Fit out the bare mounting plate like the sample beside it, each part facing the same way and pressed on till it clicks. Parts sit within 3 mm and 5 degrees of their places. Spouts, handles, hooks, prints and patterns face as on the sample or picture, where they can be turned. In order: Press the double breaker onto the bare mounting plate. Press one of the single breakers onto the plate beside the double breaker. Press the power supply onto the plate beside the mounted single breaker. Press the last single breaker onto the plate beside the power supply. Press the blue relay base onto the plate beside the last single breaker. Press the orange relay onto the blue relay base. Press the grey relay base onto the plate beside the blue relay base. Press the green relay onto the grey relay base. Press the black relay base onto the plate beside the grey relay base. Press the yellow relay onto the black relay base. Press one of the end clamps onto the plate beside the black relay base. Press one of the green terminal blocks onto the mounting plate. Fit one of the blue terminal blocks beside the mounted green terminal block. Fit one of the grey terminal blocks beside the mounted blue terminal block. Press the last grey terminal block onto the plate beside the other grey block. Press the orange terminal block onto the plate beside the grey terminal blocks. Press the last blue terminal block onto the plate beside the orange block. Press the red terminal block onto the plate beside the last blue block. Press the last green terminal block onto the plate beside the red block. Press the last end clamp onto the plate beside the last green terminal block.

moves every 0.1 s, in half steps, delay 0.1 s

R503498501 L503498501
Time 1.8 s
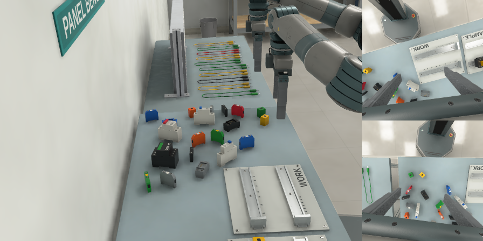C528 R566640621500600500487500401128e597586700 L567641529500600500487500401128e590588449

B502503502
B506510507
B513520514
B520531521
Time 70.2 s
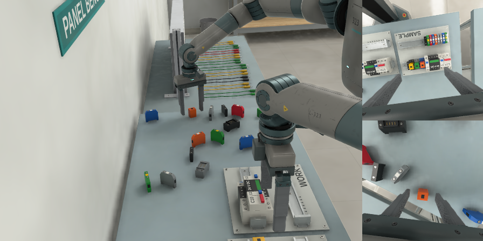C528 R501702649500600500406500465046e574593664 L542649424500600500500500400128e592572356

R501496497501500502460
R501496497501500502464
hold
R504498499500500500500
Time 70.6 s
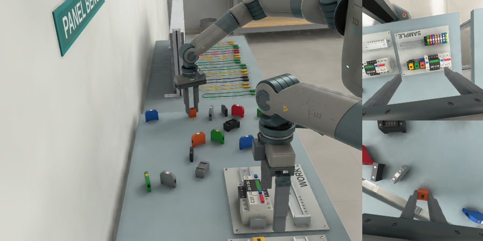C528 R501702649500600500407500464028e574593664 L542648424500600500500500400128e592572356

hold
R504490499
R502476499
R503458495
R505446488e506478506
R513440462500502500500e509474508
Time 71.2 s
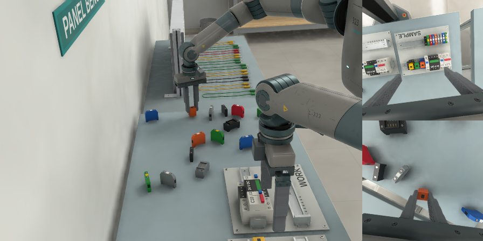C528 R501699649500600500407500465028e576591665 L542649424500600500500500400128e592572356

R525438427500506500500
R538442387500508500500
R547448357500510500500
R553456336500512500500
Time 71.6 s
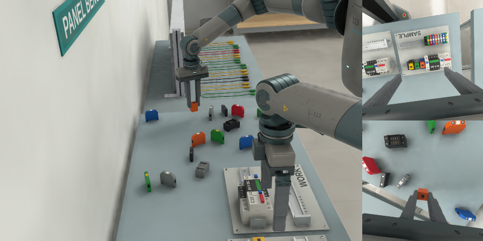C528 R505689637500600501405500467028e578587666 L542648424500600500500500400128e592572356

R555462329500514500500
R557472327497514499500
R557482327497512499500e436518464
R558490326497512499500
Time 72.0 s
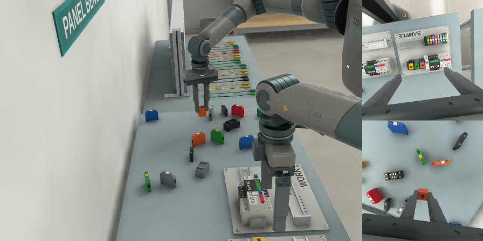C528 R513684610499600501403500474028e572589663 L542649424500600500500500400128e592572356

R558494326500512500500
R558498326500514500500
R557500327498514501500
R557504327497514499500e393548402
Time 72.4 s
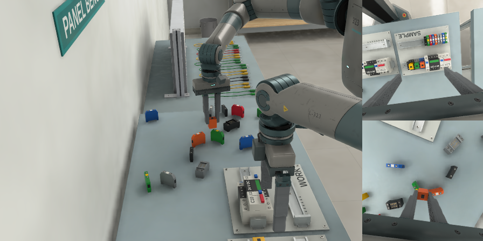C528 R522683583499600501402500481028e558595653 L542649424500600500500500400128e592572356

R558506326497514499500
R559506328500514500500
R558506326500514500500
R557508327498512501500
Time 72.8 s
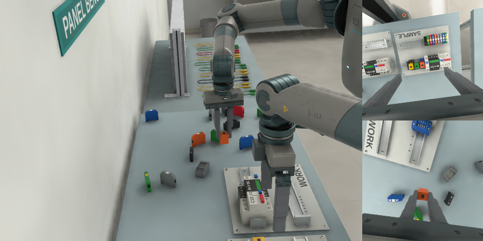C528 R530685555500600501401500489028e540604634 L542649424500600500500500400128e592572356

R557510327498512501500e416560334
R556510333498512501500
R553508343498512501500
R545508370498510501500
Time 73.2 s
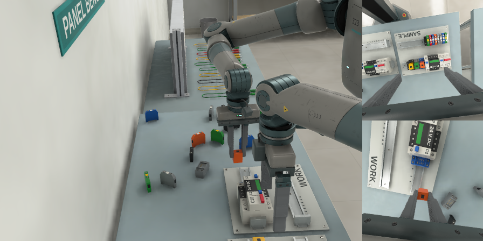C528 R538686531500600501400500495028e530611614 L542649424500600500500500400128e592572356

R532506410
R520506450498504501500
hold
R505500494
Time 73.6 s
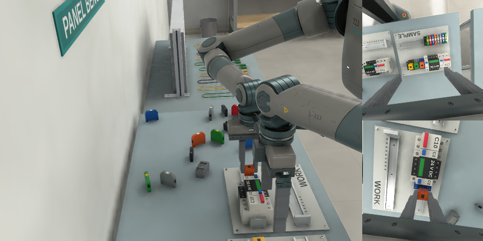C528 R544688512500600500400500499028e525618595 L542649424500600500500500400128e592572356

hold
hold
hold
hold
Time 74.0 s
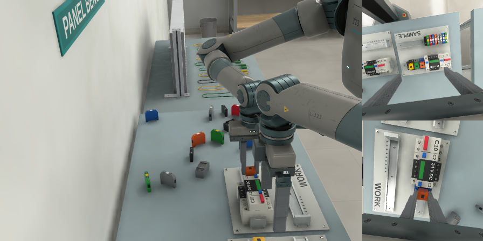C528 R544688512499600500400499500028e525618595 L542649424500600500500500400128e592572356

hold
R500498506
hold
hold
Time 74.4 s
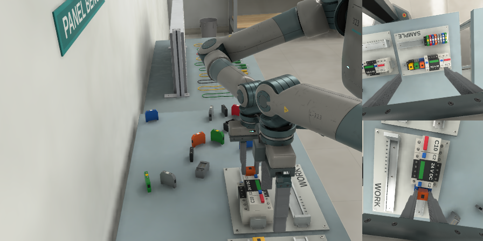C528 R544688512499600500400499500028e525618595 L542649424500600500500500400128e592572356

hold
hold
R501506496502502499500
R501514491
R501520489
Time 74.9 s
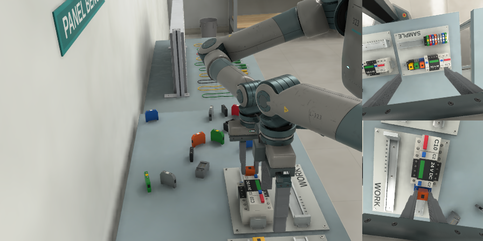C528 R543688512500600500400500500028e525619594 L542649424500600500500500400128e592572356

R502520493
R503522497
R504526501
R501534502
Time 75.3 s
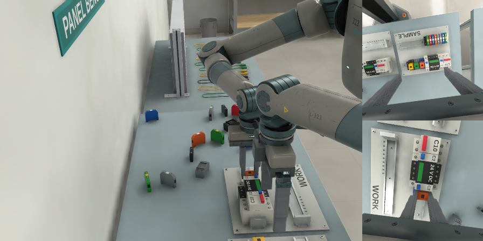C528 R544692511500600501400500500028e526620593 L542649424500600500500500400128e592572356

R501546504
R501542504
hold
hold
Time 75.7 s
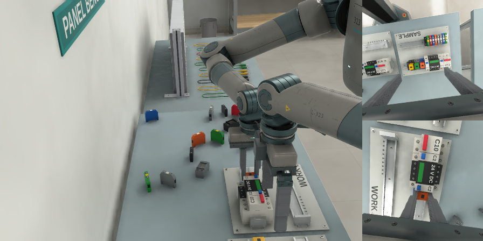C528 R544693510500600500400500500028e526621593 L543648424499600500500500400128e592572356

R501540504
R501526504
R501512504
R501508504
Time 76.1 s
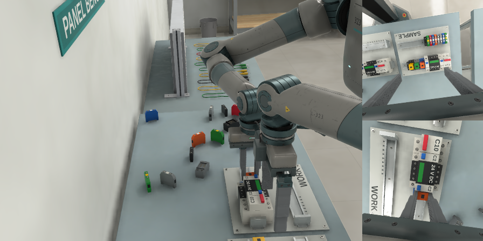C528 R544693510500600500400500500028e526621593 L542649424500600500500500400128e592572356

hold
hold
hold
hold
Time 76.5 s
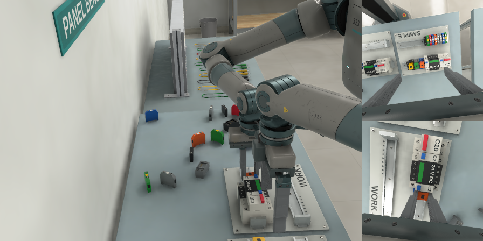C528 R544693510500600500400500500028e526621593 L542649424500600500500500400128e592572356

hold
R501506502500500500540
R501504502500500500540
R501500502500500500539
